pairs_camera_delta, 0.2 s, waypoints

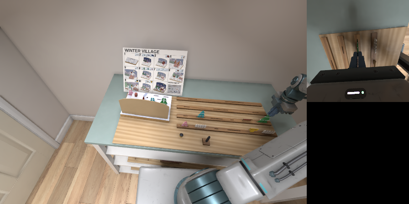R 647 65 772, 0 64 77, -10 76 -64, 2. Base. Camera 1542, 0 -64 -77

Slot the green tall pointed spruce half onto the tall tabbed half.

position x=+0 y=-4 z=-5 grip=-2 | base forward=+0 left=+0 turn_left=+0.0
